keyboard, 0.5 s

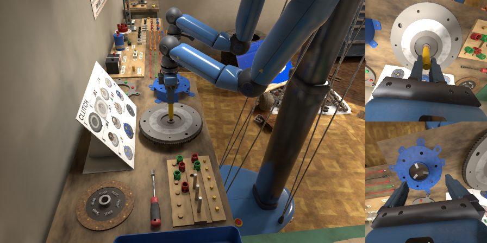R -34 542 1153, 0 100 0, 10 0 -99, 94. L -42 561 851, 0 100 0, 13 0 -99, 21. Base. Camera 742, 1 63 78, 100 -1 0

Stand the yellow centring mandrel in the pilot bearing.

L> d1 f9 x10
